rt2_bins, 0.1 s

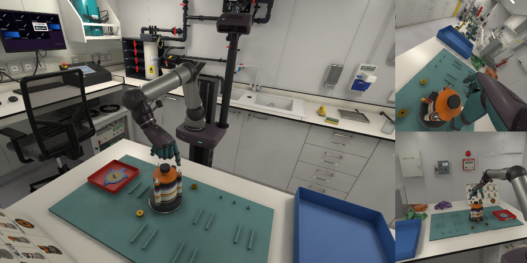R 606 140 230, 0 1 -100, 5 100 1, 72, tips 15 -12 123, 16 106 123, 6 44 75, -10 40 66, -22 39 60. Base. Camera 1087 473 661, -81 -35 -47, -43 90 6

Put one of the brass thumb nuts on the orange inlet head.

0 130 127 127 128 128 126 77 128 130 128 128 126 128 128 128 128 128 128 128 128 128 128 128 128 128
